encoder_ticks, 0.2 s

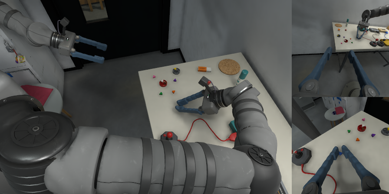R joints 67 64 -95 77 -66 85 -136, 460 -324 22, -19 74 -65, 97 24 0, 10. L joints 95 56 -130 132 -25 -22 -68, 454 56 144, 46 -79 -41, -87 -50 0, 60. Camera 57 -454 727, 44 33 -84, 53 -84 -5
2811,2771,963,2926,1296,3020,503,10,3123,2687,572,3545,1759,1801,1270,60

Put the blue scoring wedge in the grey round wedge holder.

2818,2779,966,2936,1294,3025,508,8,3123,2687,572,3545,1759,1801,1270,60
